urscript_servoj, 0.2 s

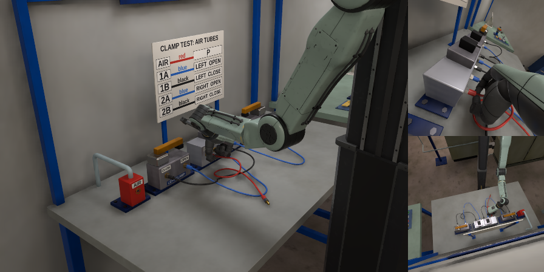R joints 86 22 65 -37 -76 92, 7 -602 44, 3 -17 -98, -98 -19 0, 0, tips 22 47 128, 25 65 130, 8 54 76, -13 52 68. Torso joints 829. Base. Camera 777 468 689, -52 -77 -38, -82 57 -2
servoj([1.5010, 0.3791, 1.1411, -0.6431, -1.3184, 1.6081])
rq_move(255)
set_thumb([0.022, 0.047, 0.128])
set_index([0.025, 0.065, 0.130])
set_middle([0.008, 0.054, 0.076])
set_ring([-0.013, 0.052, 0.068])
set_torso([0.829])
set_base([0.000, 0.000, 0.0000])

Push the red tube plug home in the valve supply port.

servoj([1.4993, 0.3989, 1.1178, -0.6447, -1.3150, 1.6088])
set_thumb([0.025, 0.068, 0.116])
set_index([0.029, 0.045, 0.117])
set_ring([-0.013, 0.051, 0.067])
set_base([0.000, 0.000, 0.0002])
